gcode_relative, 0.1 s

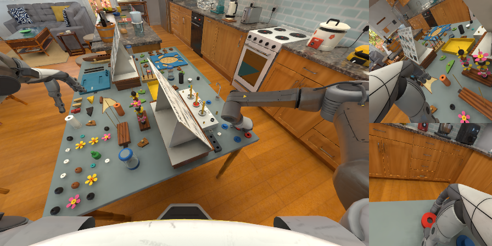R 584 -330 5, 30 -5 -95, -17 -99 0, 21, tips 15 24 122, 17 75 124, 7 47 80, -11 43 71. L 514 437 282, 0 0 -100, -100 0 0, 104, tips 9 10 133, 25 -112 135, 7 -113 135, -11 -113 131. Base. Head 0 50. Camera 131 1 594, 64 0 -77, 0 -100 0

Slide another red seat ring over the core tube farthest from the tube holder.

T1 G91 G1 X9.4 Y10.9 Z10.2 A0.0 B0.1 C2.5 S16.6
T1 M100 (index) 0.7 -0.9 -0.7
T1 M100 (middle) 0.0 0.0 -3.7
T1 M100 (ring) 0.0 0.0 -2.5
